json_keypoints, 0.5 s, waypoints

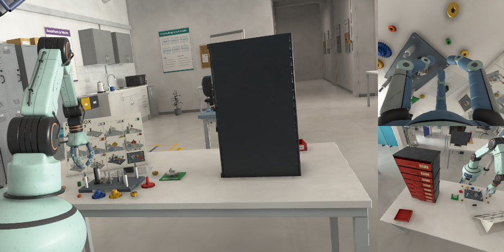R 335 374 105, 1 0 -100, 78 62 1, 29, tips 0 -23 147, 20 11 146, -19 12 146. Base. Camera -524 -1008 472, 75 64 -16, 63 -77 -12
{"arm": {"points": [334.5, 373.9, 224.8, 316.0, 358.6, 104.7, 354.7, 389.2, 104.9], "thumb": [0.0, -22.8, 146.6], "index": [19.6, 11.2, 146.3], "middle": [-19.3, 11.7, 146.0]}, "base": [0.0, 0.0, 0.000]}

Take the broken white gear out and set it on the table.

{"arm": {"points": [375.8, 287.7, 229.3, 355.2, 273.0, 109.4, 396.8, 300.1, 109.2], "thumb": [0.0, -22.9, 146.6], "index": [20.6, 11.6, 146.3], "middle": [-19.3, 11.8, 146.0]}, "base": [-0.1, -0.1, 0.000]}
